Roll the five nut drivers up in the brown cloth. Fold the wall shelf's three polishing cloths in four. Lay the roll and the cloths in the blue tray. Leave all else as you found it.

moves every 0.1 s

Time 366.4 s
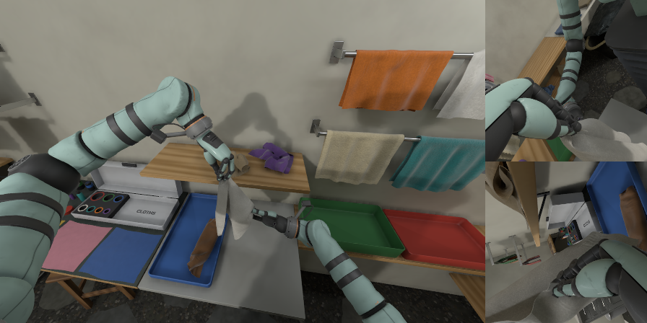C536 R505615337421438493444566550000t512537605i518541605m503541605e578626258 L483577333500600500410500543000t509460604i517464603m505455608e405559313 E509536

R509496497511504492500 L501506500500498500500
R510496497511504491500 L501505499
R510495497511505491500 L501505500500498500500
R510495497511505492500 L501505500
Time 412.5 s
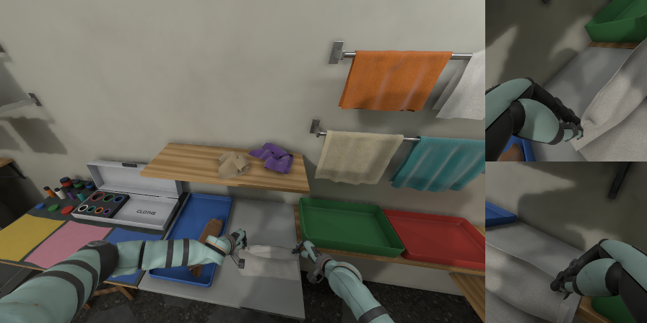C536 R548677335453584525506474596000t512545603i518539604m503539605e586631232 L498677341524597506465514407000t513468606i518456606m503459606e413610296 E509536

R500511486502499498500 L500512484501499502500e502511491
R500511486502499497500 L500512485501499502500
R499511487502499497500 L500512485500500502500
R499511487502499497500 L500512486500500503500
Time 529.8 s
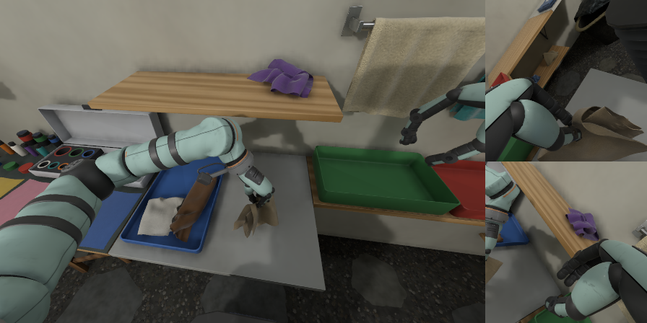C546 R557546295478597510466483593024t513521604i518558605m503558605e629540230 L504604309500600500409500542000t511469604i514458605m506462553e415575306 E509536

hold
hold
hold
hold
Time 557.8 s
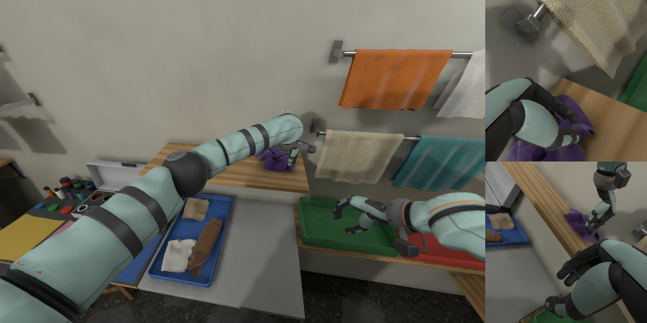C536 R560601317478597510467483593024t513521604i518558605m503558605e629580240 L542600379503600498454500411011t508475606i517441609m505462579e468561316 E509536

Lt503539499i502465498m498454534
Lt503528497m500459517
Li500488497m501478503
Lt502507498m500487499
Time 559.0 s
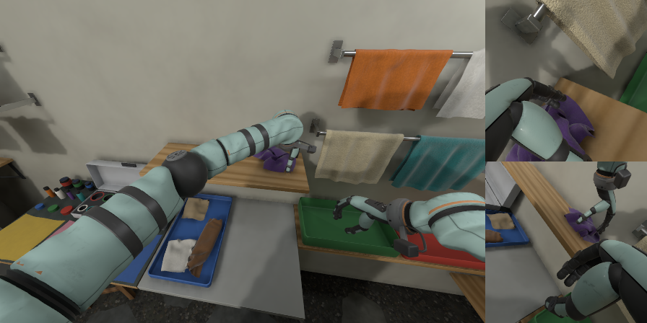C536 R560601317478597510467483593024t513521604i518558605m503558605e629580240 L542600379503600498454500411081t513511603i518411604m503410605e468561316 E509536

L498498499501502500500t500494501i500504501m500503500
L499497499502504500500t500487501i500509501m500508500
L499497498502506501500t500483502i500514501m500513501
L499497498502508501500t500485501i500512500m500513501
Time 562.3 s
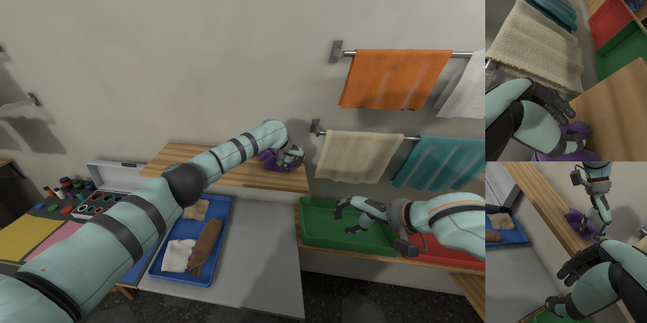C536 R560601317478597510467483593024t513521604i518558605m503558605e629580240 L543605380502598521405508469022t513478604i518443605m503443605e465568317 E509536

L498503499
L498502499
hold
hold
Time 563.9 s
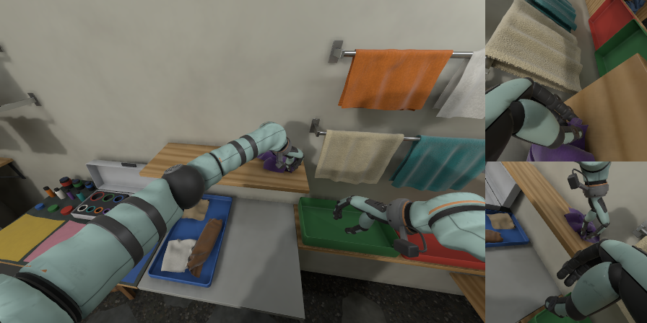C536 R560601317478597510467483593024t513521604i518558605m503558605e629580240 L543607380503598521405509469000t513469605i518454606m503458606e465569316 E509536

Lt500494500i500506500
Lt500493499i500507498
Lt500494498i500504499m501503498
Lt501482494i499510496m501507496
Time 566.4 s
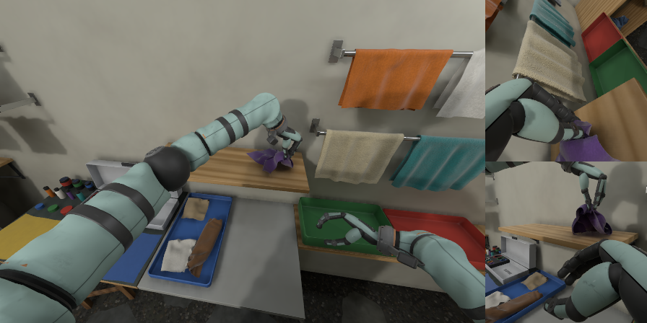C536 R552613317419559499479472593028t513519604i518560605m503560605e616608228 L536589375501599513403504476000t514468606i518457606m503462606e458560320 E509536

R493507500500499514500 L490489495497502501500
R493507500500499514500 L490488494497502501500
R492507500499499514500 L489489493497502500500
R492506500499499515500 L488489494497501500500
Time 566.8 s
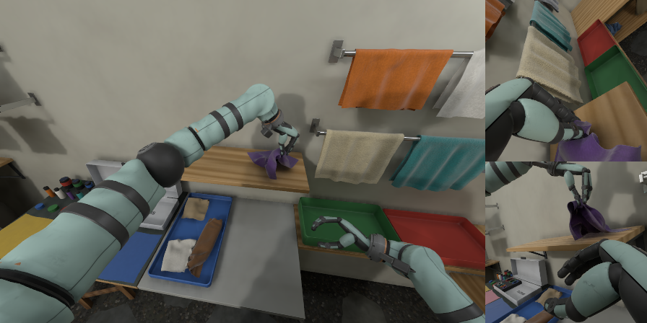C536 R548617317407536497485468593028t513519604i518560605m503560605e607618226 L532584373501600508402502479000t514468606i518457606m503462606e455558320 E509536

R491506500500499515500 L488489494497501500500
R491507500500499514500 L488490493497502500500
R492507500499499514500 L488490493497502500500
R492506500499499514500 L487490493497502501500
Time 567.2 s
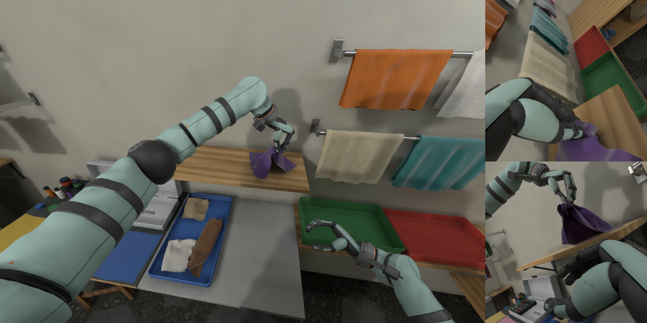C536 R545619318402517496490466593028t513519604i518560605m503560605e597626226 L528580370501600504402502481000t514468606i518457606m503462606e451557321 E509536

R492506500500499514500 L487491492497502501500
R492506500500499515500 L487491493497502500500
R492505500499499515500e472512504 L487491493497502500500
R492504500499499514500e469512504 L487492493497502500500
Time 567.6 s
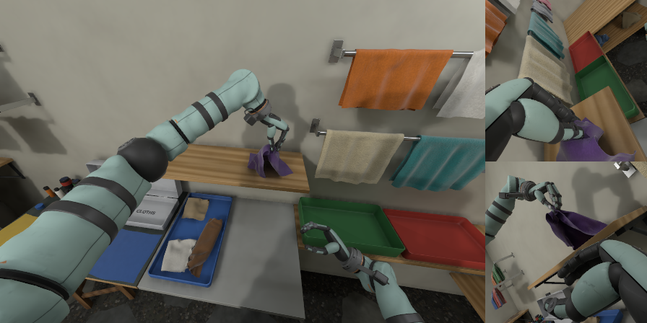C536 R542622318401491494497465594028t513519604i518560605m503560605e586631227 L522576367500600499401500484000t514468606i518457606m503462606e446556322 E509536

R492504499498498513500e470510504 L487492492497502500500
R493505499496498512500e474508504 L487492492497501501500
R493504500492497509500e481505502 L488493492497502501500
R493503500489496506500e489502501 L488494492497502500500
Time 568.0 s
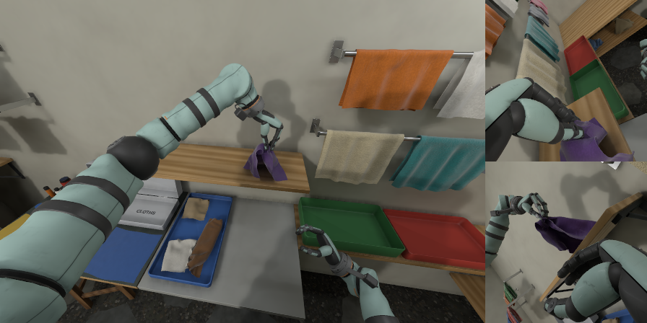C536 R539624318404472492500472596028t513519604i518560605m503560605e575635228 L517574364499600495401499487000t514468606i518457606m503462606e442555322 E509536

R493503500488495505500e497501499 L488494491497502500500
R494503500487495505500e502500499 L488495491497502501500
R494503500487495505500 L489496492496502500500
R494502500487495505500 L489496492496502500500
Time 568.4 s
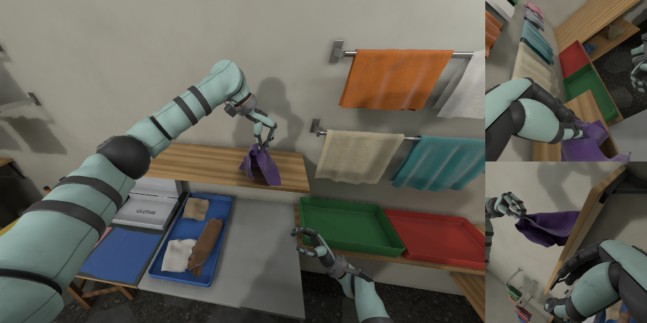C536 R536625319408463491494491599028t513519604i518560605m503560605e574635228 L512572361499599490401498490000t514468606i518457606m503462606e438555322 E509536

R494503500487495504500 L488496492497502500500
R494503500487495504500 L488496491497502500500
R494503500487495505500 L488496491496502500500
R494503499487495505500 L488496491496502500500
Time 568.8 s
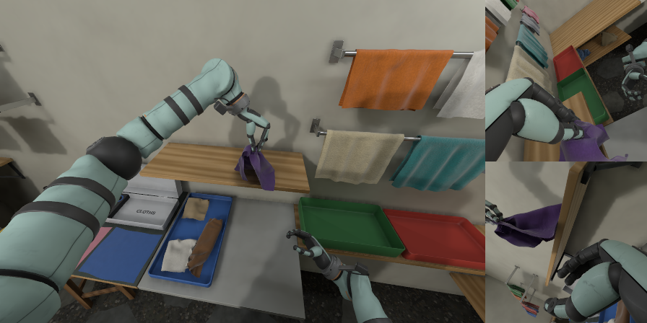C536 R534627319411454492486510598028t513519604i518560605m503560605e577634227 L507571357499599485400498493000t514468606i518457606m503462606e433555321 E509536

R494502500488495505500e501499500 L488496490497502500500
R494502500488495505500e496501501 L488496490497502500500
R494502500487495505500e499500501 L488496490496502500500
R494502500487495505500 L488497490496502500500
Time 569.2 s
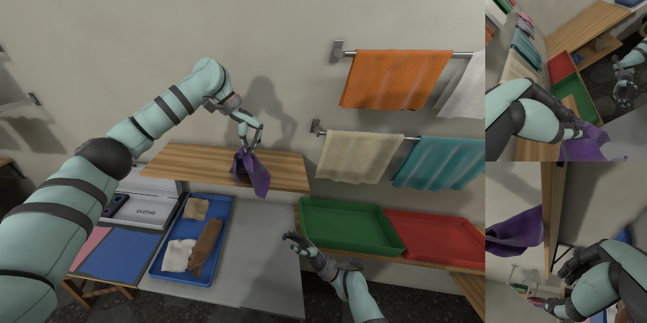C536 R532628320415447495478526594028t513519604i518560605m503560605e577634227 L502570354498598481400498496000t514468606i518457606m503462606e428556321 E509536

R495502500487495505500 L489497490497502500500
R495502500487495505500 L489497490497502500500
R495502500487495505500 L489497490496502500500
R495501500488496504500 L490497490496502500500
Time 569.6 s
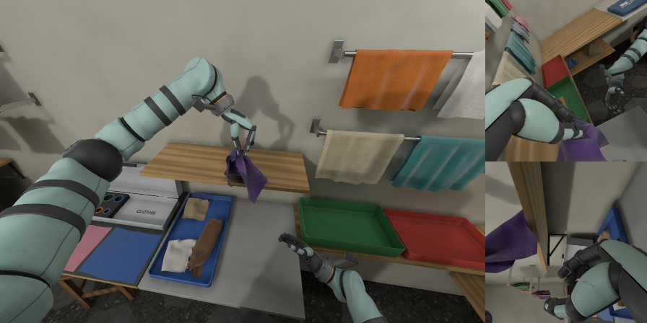C536 R530630320421439501467544584028t513519604i518560605m503560605e580633228 L497569349498597475400498499000t514468606i518457606m503462606e423556320 E509536

R497500500493498502500 L494498493
hold
hold
hold
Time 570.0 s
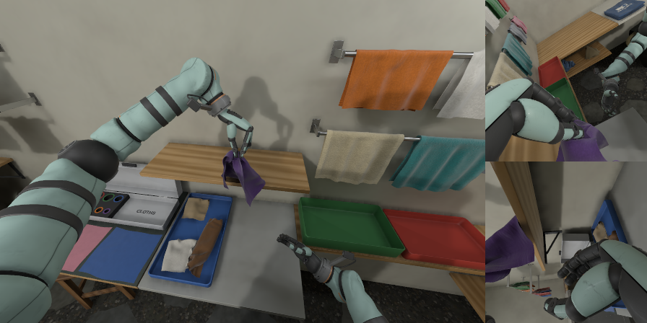C536 R529630321422437503464548580028t513519604i518560605m503560605e581633228 L495569348498596473400498500000t514468606i518457606m503462606e422556320 E509536

hold
hold
R501498498 L501499498
hold
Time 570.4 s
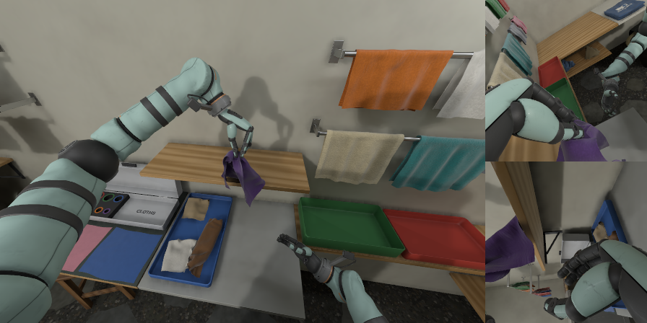C536 R529630321422437503465548580028t513519604i518560605m503560605e581633228 L495569348498596473400497500000t514468606i518457606m503462606e422556320 E509536

R500499499
hold
hold
hold
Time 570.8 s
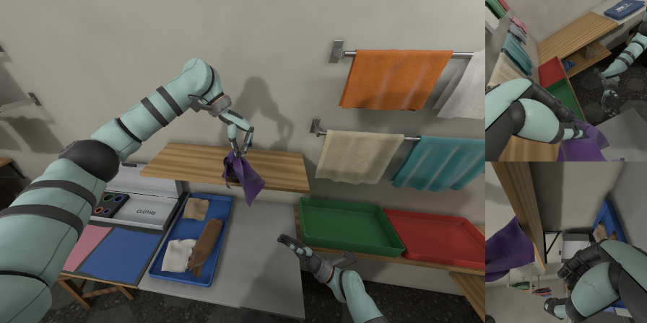C536 R529630321422437503465548580028t513519604i518560605m503560605e581633228 L496569348497596473400497500000t514468606i518457606m503462606e422556320 E509536

R498500499495497502500 L495498495499501500500
R496501500489495505500 L491498490497502500500
R495501500487495505500e503499503 L490499489497502500500
R495501500487495505500e499500502 L490499489497502500500
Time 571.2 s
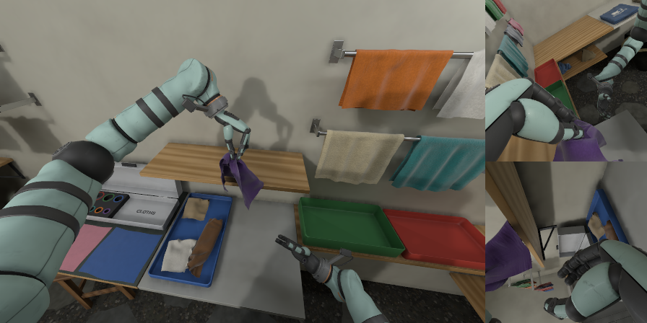C536 R528631321425434506458555573028t513519604i518560605m503560605e583632229 L493569345497596471400498502000t514468606i518457606m503462606e419556319 E509536

R495501500487495505500e501499503 L490499488497502500500
R495501500487495505500 L490499488497502500500
R496500500487495505500 L491499488497502499500
R496500500487495505500 L492500488497502499500
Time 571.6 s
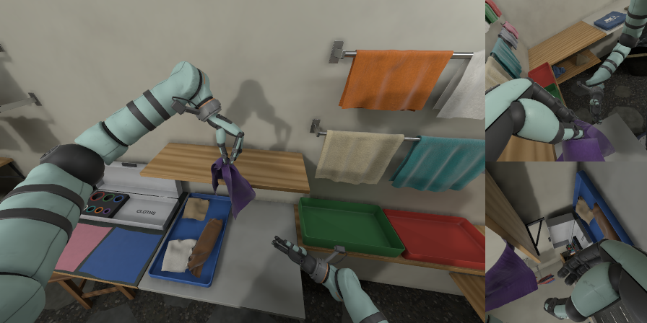C536 R526632322430430516447565555028t513519604i518560605m503560605e584632230 L489569340497594466400499505000t514469606i518457606m503462606e415557317 E509536

R496500500487495505500e503499504 L492500488497502500500
R496500500488495505500e499501503 L492500488497502500500
R497499500489496504500e501499504 L492500488
R497499500490496504500 L493500489498502500500
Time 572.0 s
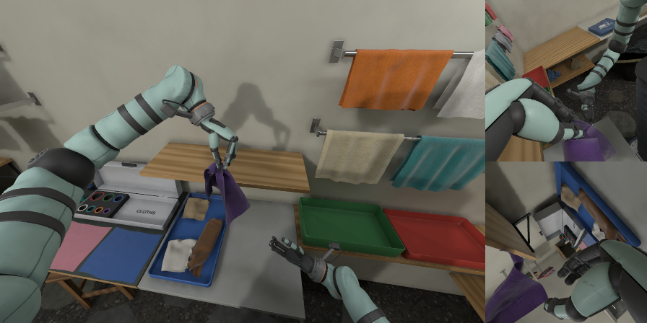C536 R525632323434429523440569539028t513519604i518560605m503560605e585631232 L485570335496593463400499508000t514469606i518457606m503462606e410558315 E509536

R497499499492497503500 L495500491
R499499499494498502500 L497500494499501500500
L499499496
R500499499
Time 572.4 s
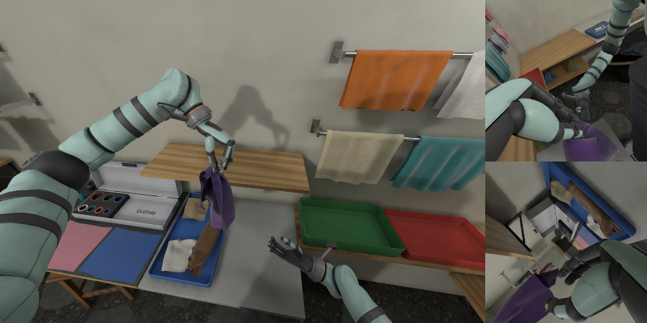C536 R524632323436429529435570529028t513519604i518560605m503560605e587631233 L483570332496592462400499510000t514469606i518457606m503462606e408559315 E509536

hold
hold
hold
hold
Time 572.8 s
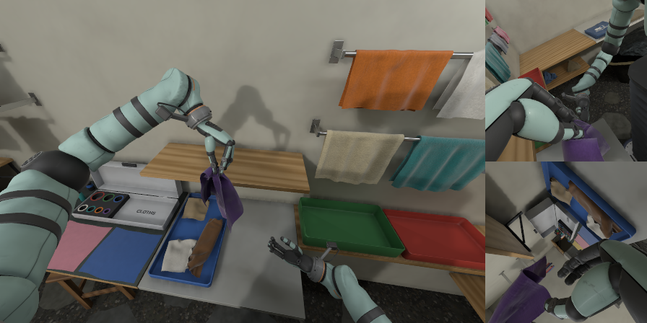C536 R524632323436429529435570529028t513519604i518560605m503560605e587631233 L483570332496592461400499510000t514469606i518457606m503462606e408559315 E509536

hold
hold
hold
hold
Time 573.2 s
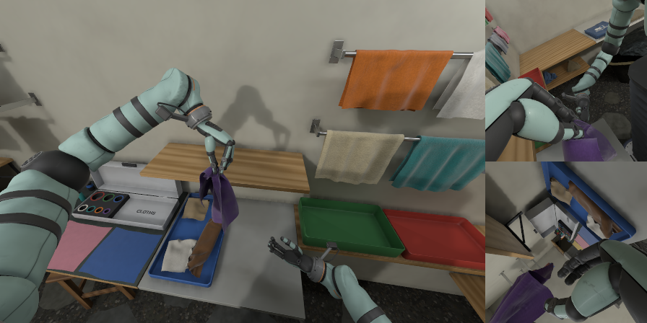C536 R524632323436429529435570529028t513519604i518560605m503560605e587631233 L483570332496592461400499510000t514469606i518457606m503462606e408559315 E509536

hold
hold
hold
hold
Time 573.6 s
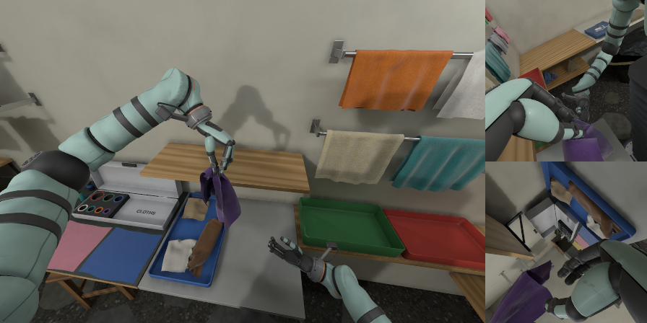C536 R524632323436429529435570529028t513519604i518560605m503560605e587631233 L483570332496592461400499510000t514469606i518457606m503462606e408559315 E509536

hold
hold
hold
hold
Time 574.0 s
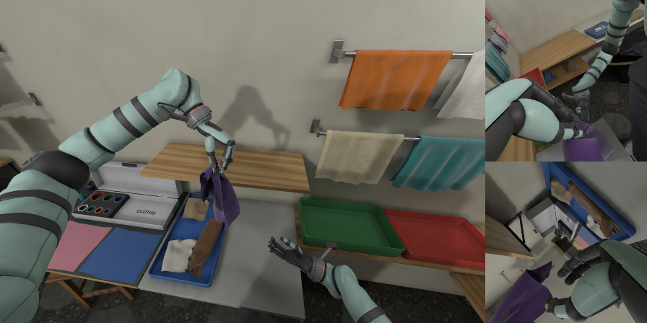C536 R524632323436429529435570529028t513519604i518560605m503560605e587631233 L483570332496592461400499510000t514469606i518457606m503462606e408559315 E509536

hold
hold
hold
hold
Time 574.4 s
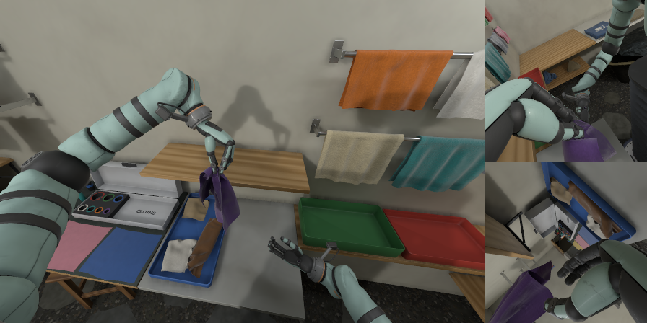C536 R524632323436429529435570529028t513519604i518560605m503560605e587631233 L483570332496592461400499510000t514469606i518457606m503462606e408559315 E509536

hold
hold
hold
hold
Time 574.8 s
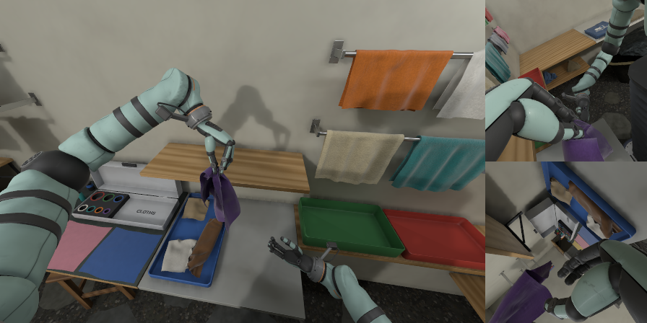C536 R524632323436429529435570529028t513519604i518560605m503560605e587631233 L483570332496592461400499510000t514469606i518457606m503462606e408559315 E509536

hold
hold
hold
hold
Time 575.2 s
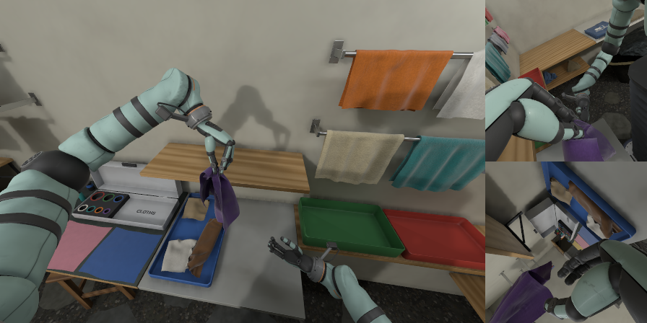C536 R524632323436429529435570529028t513519604i518560605m503560605e587631233 L483570332496592461400499510000t514469606i518457606m503462606e408559315 E509536

hold
hold
hold
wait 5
R499498500502501499500 L499498499500497499500
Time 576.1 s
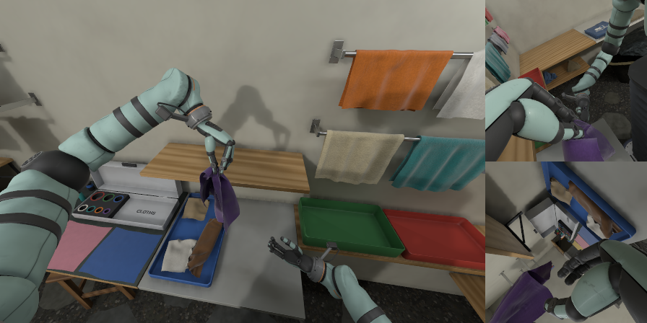C536 R524632323436429529435570529028t513519604i518560605m503560605e587631233 L483570332496592461400499510000t514469606i518457606m503462606e408559315 E509536

R498497501504502498500 L499498500499494499500
R497496502505504496500 L499499500499492500500
R496496503507506495500 L500499500499489500500
R496496503509507495500 L500499500499487499500
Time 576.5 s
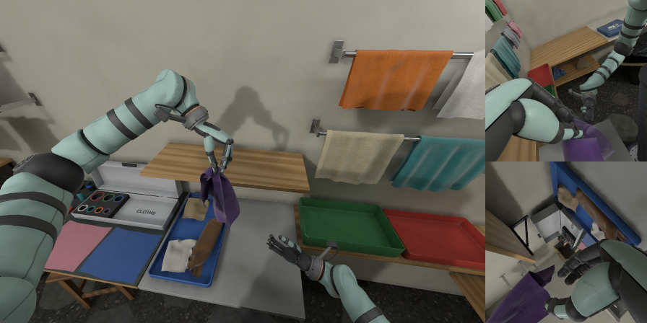C536 R523632324433430527441571539028t513519604i518560605m503560605e585631232 L483570333501592460400500497000t514468606i518457606m503462606e405560313 E509536

R495496504510507494500 L499499500499486499500
R495496504510507494500 L499498500500485499500
R495495504510507494500 L500498500500485499500
R495495504510508494500 L500499500499485499500
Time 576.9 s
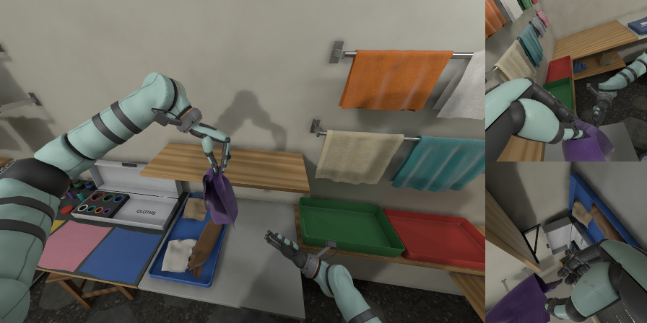C536 R521630326430433523453569555028t513519604i518560605m503560605e580633231 L484570334512591461403502475000t514468606i518457606m503462606e400560310 E509536

R495496503510508494500 L500499500499485499500
R496496503510507494500 L500499500499486499500
R496495504510507494500 L500498500499486499500
R495495504510508494500 L500498500499485499500
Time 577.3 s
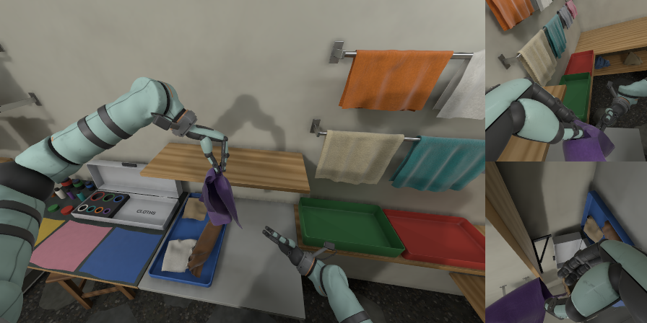C536 R519629328426436522465564569028t513519604i518560605m503560605e574635230 L484570334521590462410502456000t514468606i518457606m503462606e395560307 E509536

R495495504510508494500e489503499 L500499500499485499500
R495495503510507493500e495501501 L500499500499486499500
R496495503510507494500e495501502 L500499500499486499500
R496496504510508494500e493501501 L500498500499485499500
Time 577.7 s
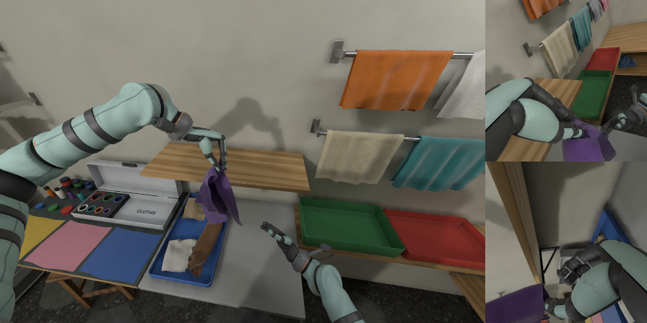C536 R516627331422441521481553582028t513519604i518560605m503560605e571636230 L484570335531589467424503435000t514467606i518457606m503463605e391558303 E509536

R496496504510508494500 L501498499499485499500
R495495503510507494500 L501499499499485500500
R495495503510507494500 L500499500499485500500
R495496504510507494500e485501501 L500498500499486499500
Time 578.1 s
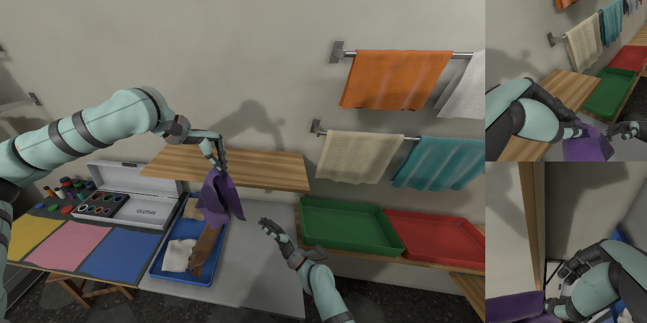C536 R514626333419445521496541591028t513519604i518560605m503560605e564637230 L484570336539588474441502419000t514467606i518457606m503463605e388555301 E509536

R496496504510508494500e488501502 L500498499499486499500
R496495503510508494500e484501501 L501499500499485499500
R496495503510507494500 L501499500499485499500
R496496503510507494500 L501498499500485500500
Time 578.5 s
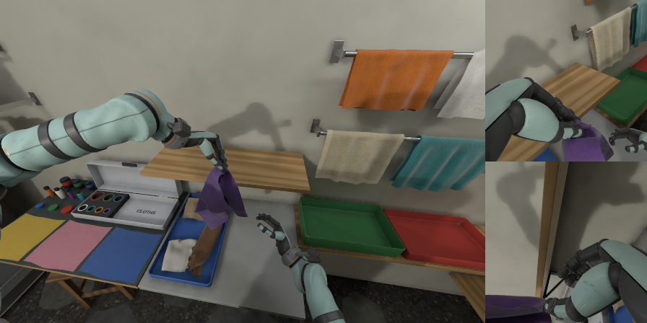C536 R512625335417449522508528596028t513519604i518560605m503560605e557637231 L484570337545587481459501409000t514467606i518457606m503463605e387551299 E509536

R496496503509508494500e487499502 L501498499499485500500
R496495503509507494500e493499503 L501499499499487499500
R497496503508506495500e493499504 L502499499500489499500
R498497502506505496500e494499503 L502498500500491500500
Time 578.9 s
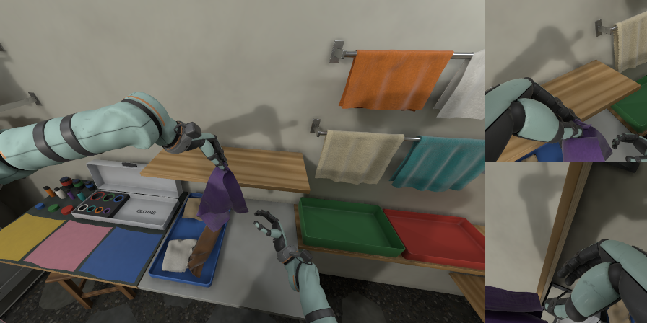C536 R509624337415454524520512597028t513519604i518560605m503560605e552636232 L485570337549587490479500402000t514467606i518457606m503463605e388549300 E509536

R498497501504503497500 L501498499499493500500
R500498500502501499500
hold
R500498498
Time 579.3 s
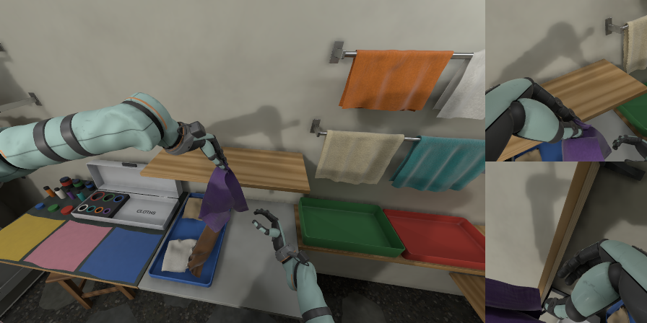C536 R509624337414455525525507597028t513519604i518560605m503560605e550636232 L485570337550586493487499401000t514467606i518457606m503463605e388548300 E509536

hold
hold
hold
hold
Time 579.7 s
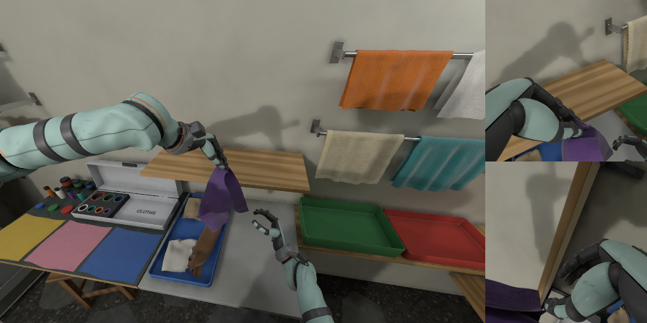C536 R509624337414455525525507597028t513519604i518560605m503560605e550636232 L485570337550586493487500401000t514467606i518457606m503463605e388548300 E509536

hold
hold
R502499499 L502499498
hold
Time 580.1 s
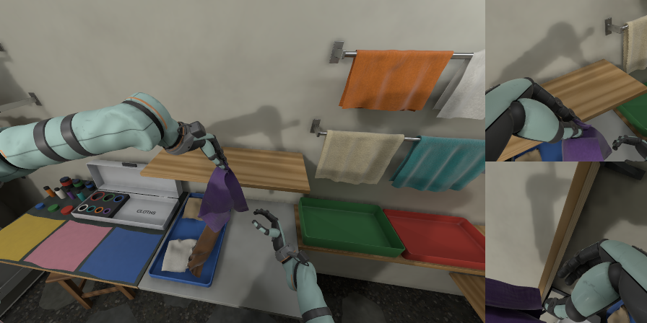C536 R509624337414455525525507597028t513519604i518560605m503560605e550636232 L485570337550586493487499401000t514467606i518457606m503463605e389548300 E509536

hold
hold
hold
hold
